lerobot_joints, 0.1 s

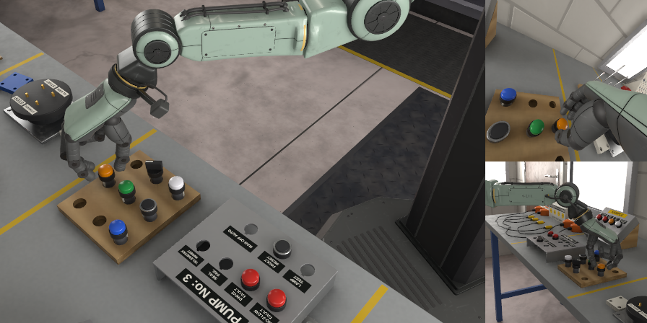R joints 13 25 68 1 -56 -2, 737 -126 63, 0 0 -100, 98 -20 0, 32, tips 20 31 149, 31 82 150, 8 82 150, -14 48 79. Torso joints 755. Camera 772 553 723, -29 -64 -72, -91 41 0
{"j1.pos": 12.7, "j2.pos": 24.7, "j3.pos": 67.8, "j4.pos": 0.9, "j5.pos": -55.6, "j6.pos": -1.6, "grip.pos": 28, "thumb_x.pos": 19.7, "thumb_y.pos": 30.7, "thumb_z.pos": 149.3, "index_x.pos": 30.8, "index_y.pos": 82.1, "index_z.pos": 150.1, "middle_x.pos": 7.7, "middle_y.pos": 82.2, "middle_z.pos": 150.1, "ring_x.pos": -13.6, "ring_y.pos": 48.4, "ring_z.pos": 79.3, "t1.pos": 754.7}

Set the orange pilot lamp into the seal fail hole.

{"j1.pos": 12.7, "j2.pos": 24.6, "j3.pos": 66.6, "j4.pos": 0.9, "j5.pos": -54.3, "j6.pos": -1.6, "grip.pos": 28, "thumb_x.pos": 20.1, "thumb_y.pos": 31.1, "thumb_z.pos": 149.3, "index_x.pos": 30.8, "index_y.pos": 81.7, "index_z.pos": 150.2, "middle_x.pos": 7.7, "middle_y.pos": 81.6, "middle_z.pos": 150.1, "ring_x.pos": -13.6, "ring_y.pos": 48.4, "ring_z.pos": 79.4, "t1.pos": 754.8}
